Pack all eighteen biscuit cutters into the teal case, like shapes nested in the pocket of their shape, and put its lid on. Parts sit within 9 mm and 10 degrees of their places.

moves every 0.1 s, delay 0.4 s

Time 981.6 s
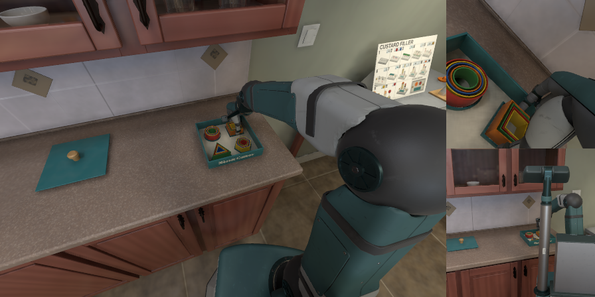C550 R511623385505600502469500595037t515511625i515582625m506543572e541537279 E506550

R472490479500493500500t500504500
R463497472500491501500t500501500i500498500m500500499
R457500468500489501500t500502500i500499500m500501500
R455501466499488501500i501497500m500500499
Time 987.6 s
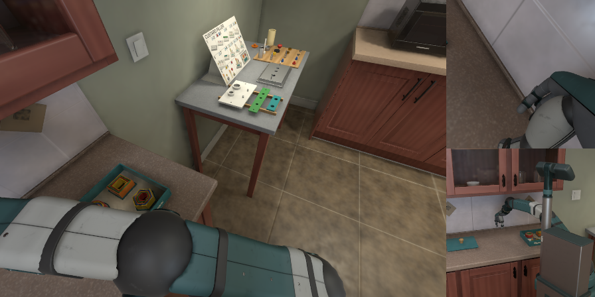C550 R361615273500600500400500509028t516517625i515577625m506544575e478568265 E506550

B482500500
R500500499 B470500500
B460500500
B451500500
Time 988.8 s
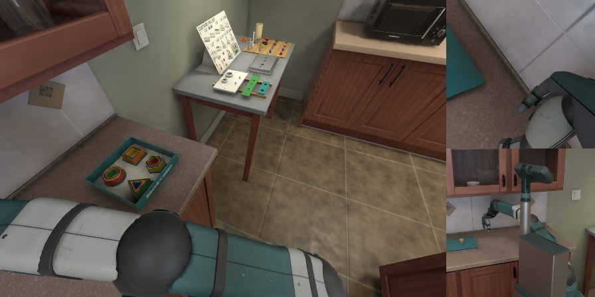C550 R360615273500600500400500509028t516517625i515577625m506544575e478568269 E506550

B450500499
B459500500
B468500500
B479500500
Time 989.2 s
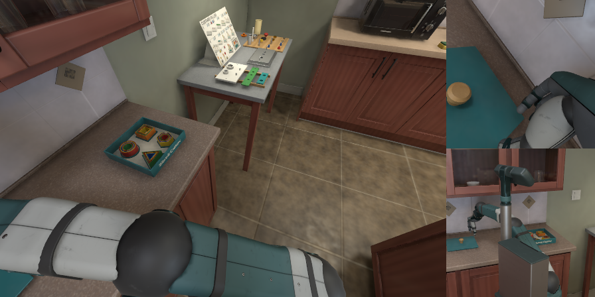C550 R360615273500600500400500509028t516517625i515577625m506544575e478568269 E506550

B491500500
hold
hold
hold
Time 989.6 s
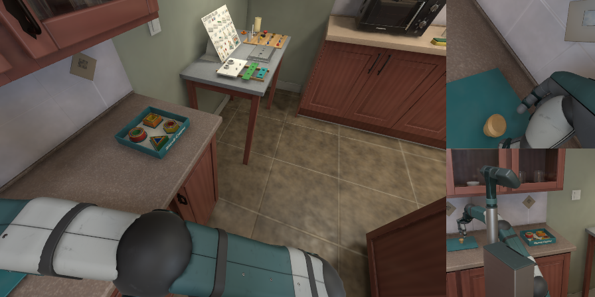C550 R361615273500600500400500509028t516517625i515577625m506544575e478568267 E506550

hold
hold
hold
E513498
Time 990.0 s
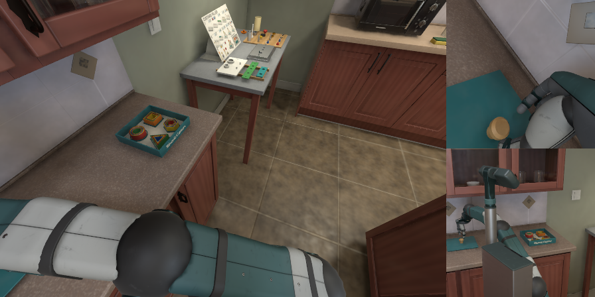C550 R360615273500600500400500509028t516517625i515577625m506544575e478568266 E506550

E538494
E572489
E604484
E627481
E637480
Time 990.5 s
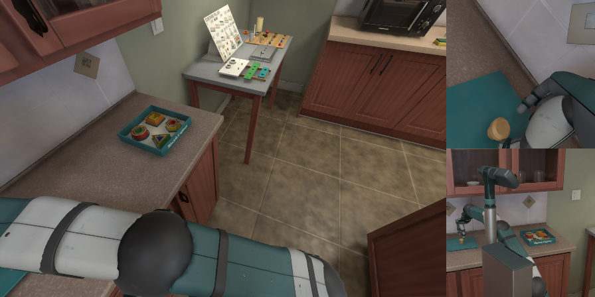C549 R361615276500600500401500511028t516517625i515577625m506544575e479568266 E507549

E632480
E614483
E582488
hold
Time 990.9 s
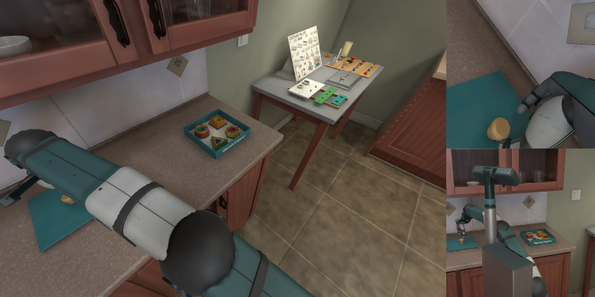C546 R392616330500600500415500552028t516517625i515577625m506544575e494569271 E532546

hold
hold
hold
hold
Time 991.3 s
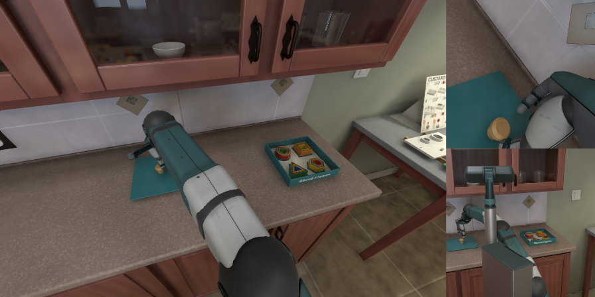C542 R447617367500600500447500585028t516517625i515577625m506544575e512571269 E559542

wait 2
R498507498
R496514496500499500500t500507500i500494500
R497516497t500513500i500488500
R499515498t500506500i500493500
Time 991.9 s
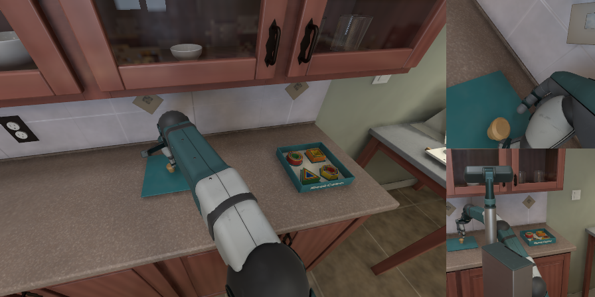C541 R452617369500600500451500587028t516517625i515577625m506544575e513571269 E562541

R499510499t500506499i501494499m500500499
Rt500508498i501493498m500500497
Rt500510498i501491498
Rt501511498i501491498m500500497
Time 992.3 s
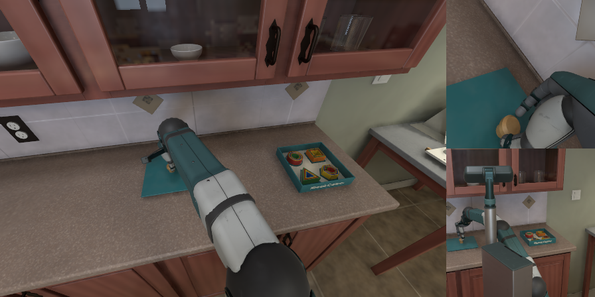C541 R451622368500600500450500587016t516525625i515569626m506544575e513570268 E562541

R500498500i501490498m500500497
R500490500t501512497i501489497m500500497
R500480500t501514497i501487497m500500497
R501471497t501515496i502486496m500500497
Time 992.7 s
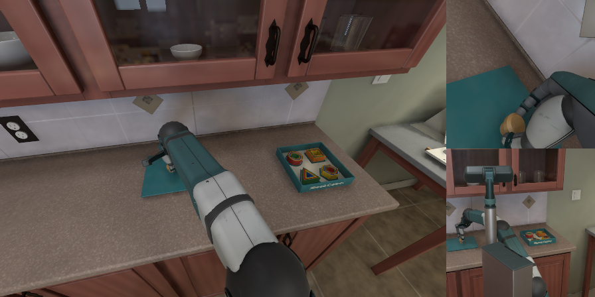C541 R451624368500600500450500587015t515526625i516568625m506544572e513570268 E562541

R503470494t501516496i502485496m500500497
R507478485i502484495m500500497
R511488475
R516494464t502516495m500501498
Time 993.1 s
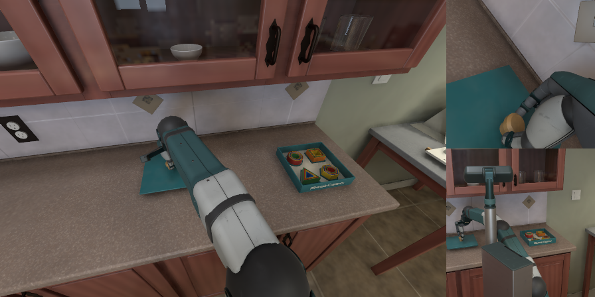C541 R451619368500600500450500587014t515526625i515568625m507544568e513570268 E562541

R520498458500499500500
R522499454
R522499453
R522499453499499499500
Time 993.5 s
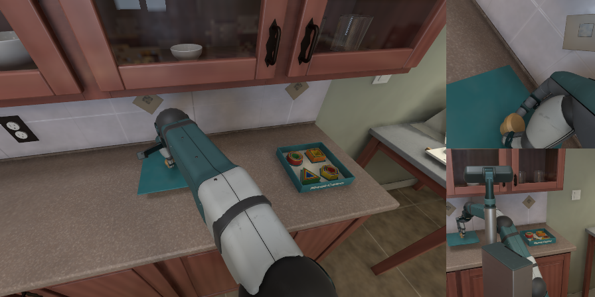C541 R454611360500600500450500587014t515526625i515567625m507544565e516562262 E562541

R521499454
R521499454499499499500
R521499454499499499500
R520499456499499500500
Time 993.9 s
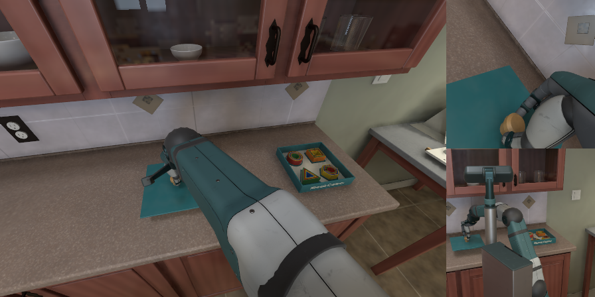C541 R464611341499600501449499586015t516526624i515567625m507545564e526547245 E562541

R518499460499499500500
R514499468499499499500
R510499478499499499500
R505499489
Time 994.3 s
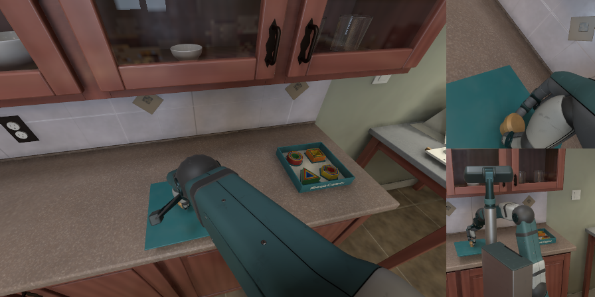C541 R473611321500600501447499585015t516526624i515567625m507545564e535539227 E562541

hold
hold
hold
hold
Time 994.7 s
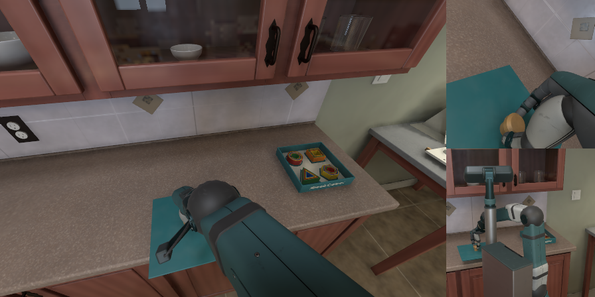C541 R478611309500600500446500584015t516526624i515567625m507545564e543537215 E562541

B504500499
Rt501517496i503484496m500500499 B513500498
B523500496
B531500494
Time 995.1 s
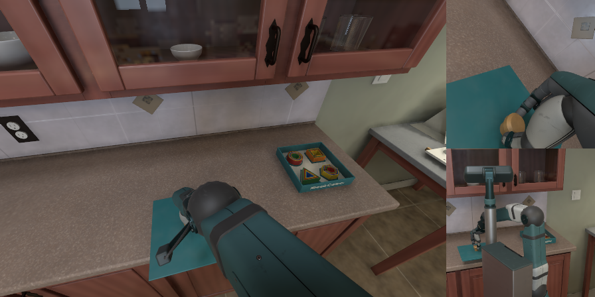C541 R478611309500600500446500584015t516526624i515567625m507545564e543537214 E562541

B539500492
B547500490
B554499489
B560499488
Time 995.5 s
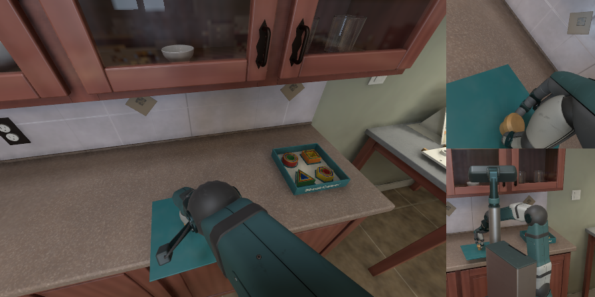C541 R479611309500600500446500584015t515527624i515568625m507545563e543537215 E562541

B564499489
B568499489
B570499488
B570499487
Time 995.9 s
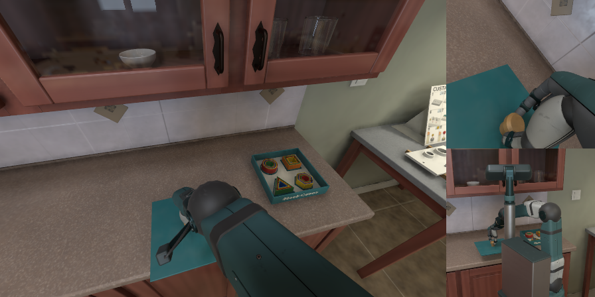C541 R478611309500600500446500584014t515527625i516568625m507545563e540537213 E562541

B570499487
B569499487
B566499488
B561499489
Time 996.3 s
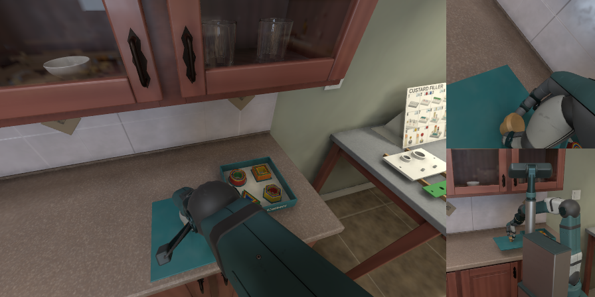C541 R478611309500600500446500584014t515527625i516568625m507545563e540537213 E562541

B556500491
B550500492
B543500491
B535500492
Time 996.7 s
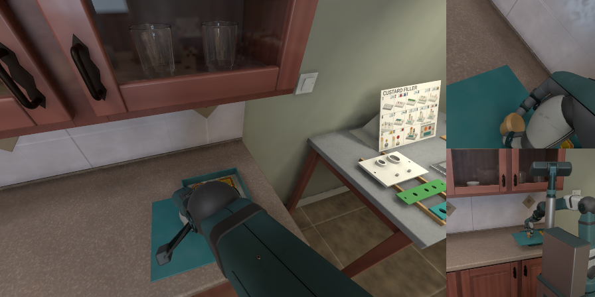C541 R478611309500600500446500584014t515527625i516568625m507545563e540537213 E562541

R499499499 B527500494
B517500496
B508500498
hold
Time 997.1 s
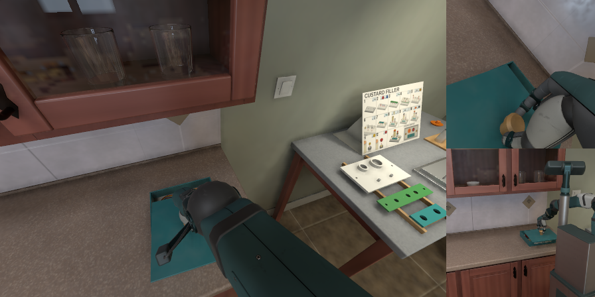C541 R478611309500600500446500584014t515527625i516568625m507545563e541537213 E562541

hold
hold
R493499504500499500500
R485500509500498500500
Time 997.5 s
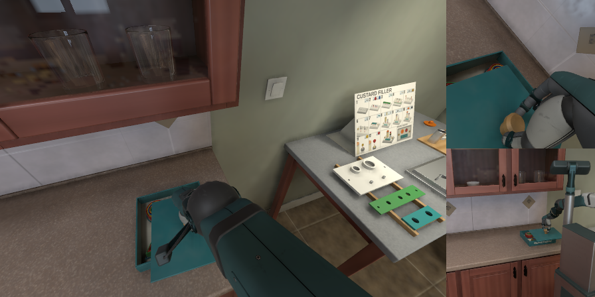C541 R478611309500600500446500584014t515527625i516568625m507545563e543537214 E562541

R478501515500497500500
R475500517501497500500
R477500514501497500500
R482500510
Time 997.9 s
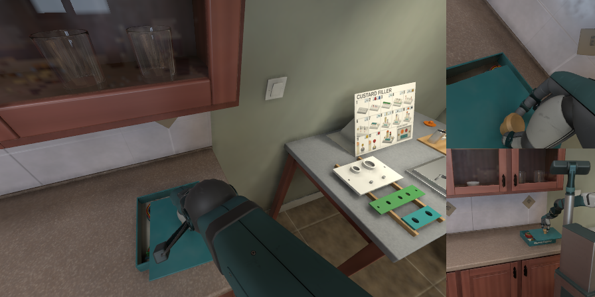C541 R476611310500600500445500584014t515527625i516568625m507545563e542537216 E562541

R488501507
R493503504t503516495
R497504501
R499505500
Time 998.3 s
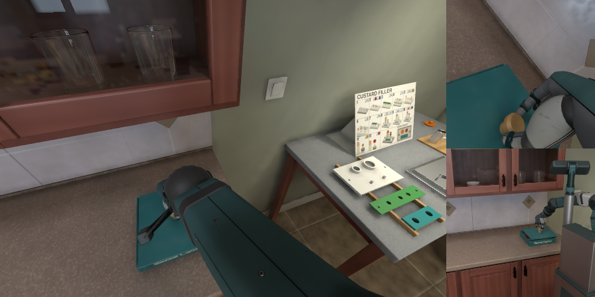C541 R467612317501600500442500581014t515527625i516568625m507545563e536538224 E562541

R500505500500500500500
R500505499
R500505499
R500507499
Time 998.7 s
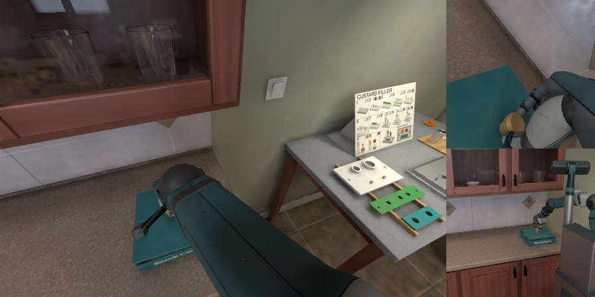C541 R464613318500600500442500581014t516527624i516568625m507545563e534539227 E562541

hold
hold
hold
R500502500
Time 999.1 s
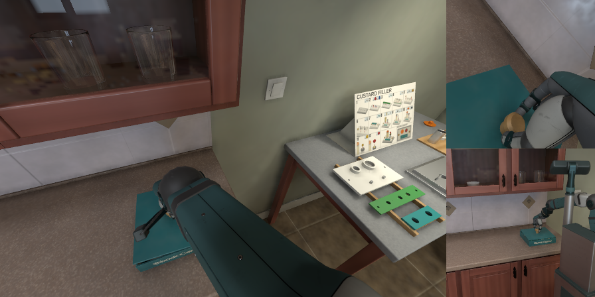C541 R464614319500600501442500581014t516527624i516567625m507545563e533539227 E562541

R500498500
R500497499500499499500
R500496499501498499500
R500497500501498499500
R500499500501498499500
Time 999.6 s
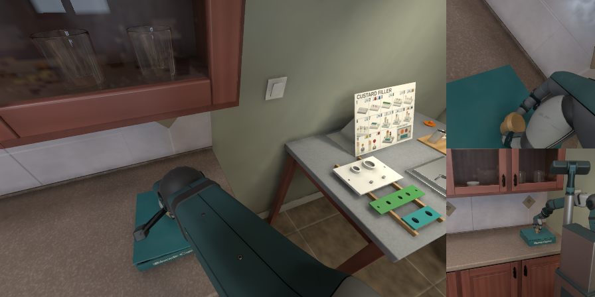C541 R464614319500600500442500581014t516526624i516567625m507545563e534539227 E562541

R500501500
R500502499
R500503500
R500504500t500516496
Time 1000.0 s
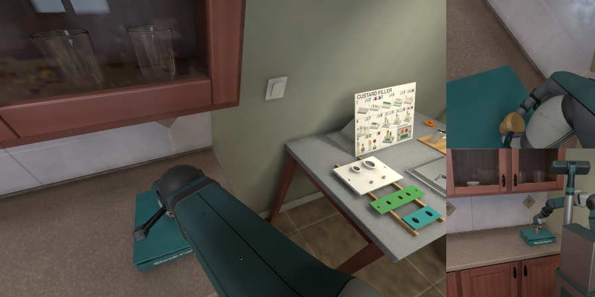C541 R464614318501600501440500580015t517526624i516567625m507545563e534539227 E562541

R501505500
R501505499
hold
R500503500
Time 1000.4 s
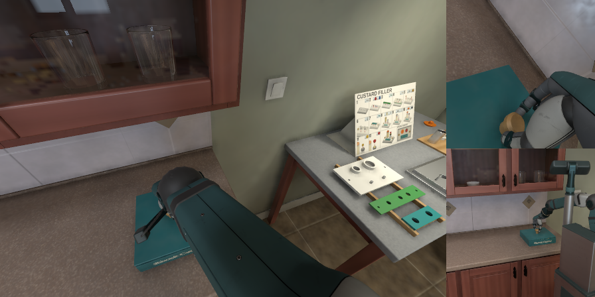C541 R464615318502600502439500579015t517526624i516567625m507545563e534539227 E562541

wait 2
R500499500500500500500
hold
R500500500
hold
R500501500t501515496i501486496
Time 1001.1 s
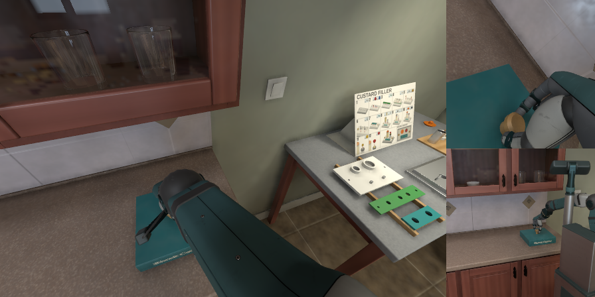C541 R464616319502600502439499579015t516526624i516567625m507545563e533540228 E562541

Rt500507499i500493499
Rt500499500i500501500
Rt500497500i501503500
Rt500496500i501504500
hold
Ri500502500m500499502
Rm500499506
Rt500498500i500502500m500498507
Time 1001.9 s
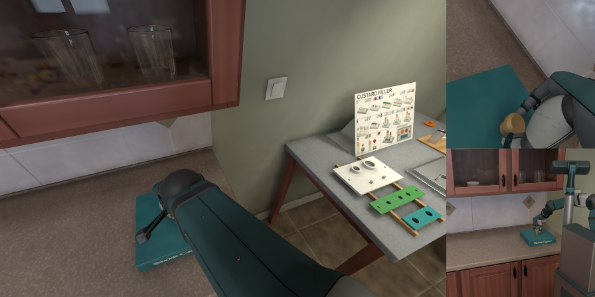C541 R464616319502600502439499579018t516524624i515569626m507545563e533540228 E562541

R495498495500499500500t500495500i500505500m500499507
R488496490499498500500m500500505
R486492484499498501500m500501504
R489488481499498501500t500498500
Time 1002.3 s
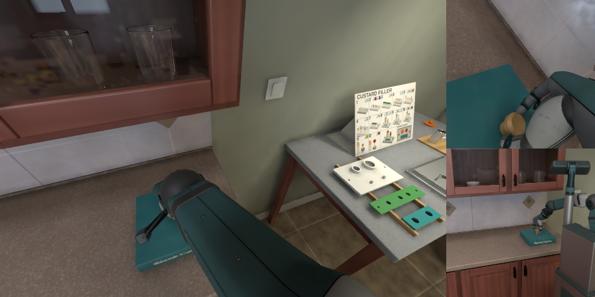C541 R464616319502600502439499579021t516522624i516572626m507544564e533540228 E562541

R498481477t500497500i500502500
R509476475499499500500
R516472471
R519468468500499500500
